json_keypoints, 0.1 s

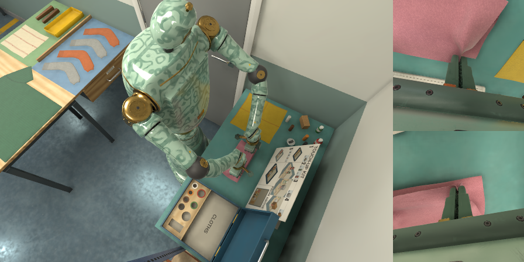R 440 -79 47, 19 2 -98, 1 -100 -2, 3. L 445 81 48, 20 0 -98, 0 100 0, 3. Base. Camera 476 -451 1288, -28 34 -90, 84 54 -6
{"right": {"points": [416.8, -80.9, 165.1, 439.8, -67.2, 47.5, 440.0, -90.0, 47.1]}, "left": {"points": [420.4, 80.9, 165.9, 444.6, 92.6, 48.4, 444.6, 69.8, 48.4]}, "base": [0.0, 0.0, 0.000]}

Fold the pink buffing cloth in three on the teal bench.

{"right": {"points": [417.1, -80.9, 165.2, 440.2, -66.9, 47.7, 440.4, -91.9, 47.4]}, "left": {"points": [420.5, 81.5, 166.1, 444.7, 94.9, 48.6, 444.7, 69.6, 48.5]}, "base": [0.0, -0.1, 0.000]}
